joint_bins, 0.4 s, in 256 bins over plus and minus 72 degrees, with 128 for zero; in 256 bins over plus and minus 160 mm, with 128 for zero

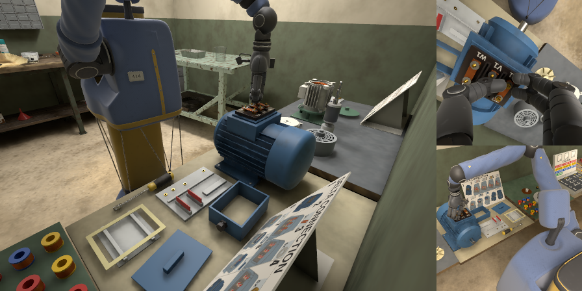R joints 132 -1 -112 99 -61 38 64, 644 210 267, 0 0 -100, -60 80 0, 9, tips 0 -17 159, 15 15 160, -15 15 160. Torso joints 506. Camera 1155 -418 534, -65 57 -51, 65 76 2

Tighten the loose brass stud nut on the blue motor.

136 125 117 129 143 134 53 15 128 128 128 128 128 128 128 128 128 129
